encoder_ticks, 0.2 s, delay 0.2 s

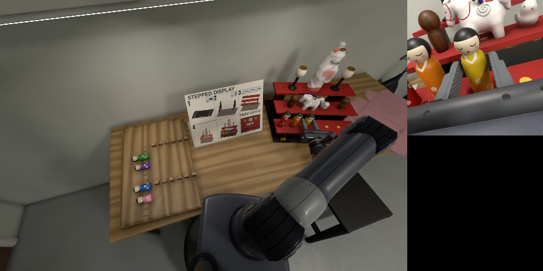R joints 47 84 69 125 74 22, 612 -340 122, 100 7 0, 7 -100 0, 42. Torso joints 573. Base. Head 6 57. Camera 11 159 825, 54 6 -84, 10 -99 0
2586,3004,2832,3474,2886,2296,42,573,0,0,2048,2116,2697

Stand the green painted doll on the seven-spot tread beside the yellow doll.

2631,2988,2896,3440,2929,2265,42,573,0,0,2048,2116,2697
